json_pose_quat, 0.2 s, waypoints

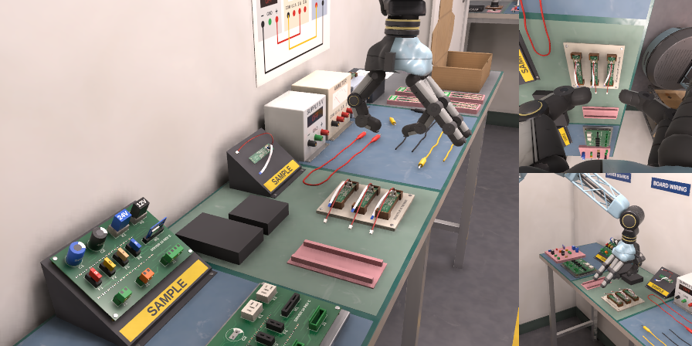R 740 -234 150, 0 14 -99, -100 -2 0, 40, tips 0 -33 157, 30 125 157, 0 30 160, -30 125 157. Camera 477 637 507, 49 -75 -44, -85 -52 -5
{"arm": {"position": [0.740, -0.234, 0.150], "rotation": [0.047, -0.713, 0.697, 0.049], "gripper": 0.040, "thumb": [0.000, -0.033, 0.157], "index": [0.030, 0.125, 0.157], "middle": [0.000, 0.030, 0.160], "ring": [-0.030, 0.125, 0.157]}}

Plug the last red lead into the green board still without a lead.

{"done": true}
